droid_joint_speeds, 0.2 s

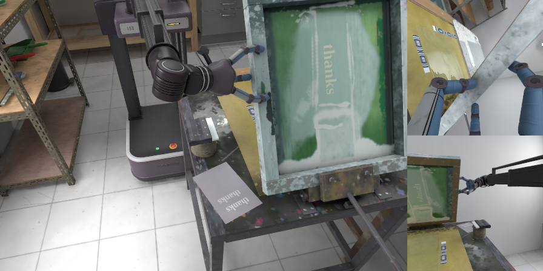R joints -3 195 218 73 -107 -40, 816 265 303, -35 89 -28, 71 45 55, 82, tips 0 -6 135, 61 39 146, -60 35 146. Torso joints 648. Camera 1415 21 678, -72 13 -68, 20 98 -2

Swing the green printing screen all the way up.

[0.03, 0.020, 0.020, 0.18, 0.05, 0.22, 0.43, 0.000, 0.000, 0.000, 0.000, 0.000, 0.000, 0.000, 0.000, 0.000, 0.000]
